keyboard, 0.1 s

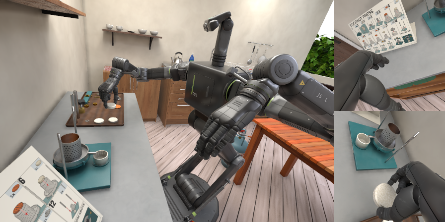R -254 363 782, 1 100 0, -41 0 -91, 34, tips 15 11 125, 15 76 126, 6 43 72, -10 40 64, -21 39 58. L 163 240 347, 0 100 0, 87 0 49, 96, tips 15 12 123, 21 -106 124, 4 -106 125, -13 -107 122, -28 -104 102. Base. Camera 535, 5 42 91, 99 -13 0

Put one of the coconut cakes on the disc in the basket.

R> a1 r9 s21 x3
